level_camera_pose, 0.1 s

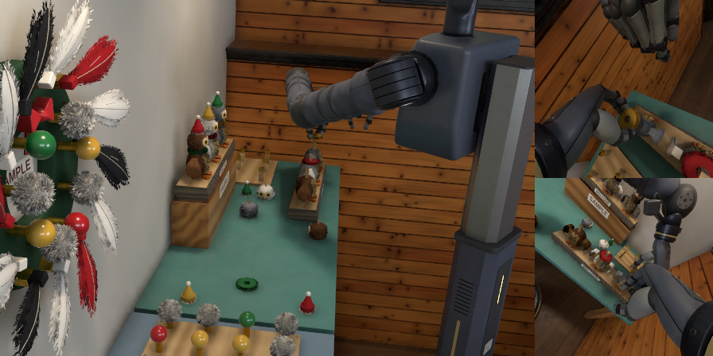R 323 568 1930, 0 100 0, -100 0 -4, 14, tips 14 26 125, 15 68 125, 6 43 74, -10 41 66, -21 39 59. L 191 619 1985, 0 100 0, -62 0 -78, 35, tips 15 -19 124, 24 -69 125, 6 -68 125, -10 -42 56, -22 -42 51. Base. Camera 775, 2 37 93, 100 -5 0
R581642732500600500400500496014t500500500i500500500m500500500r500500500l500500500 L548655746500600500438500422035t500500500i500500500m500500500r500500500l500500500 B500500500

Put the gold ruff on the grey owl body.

Rt500501500m500500499l500500499 L548655746500600500438500422020t501492499i500504499m500504498l501501501
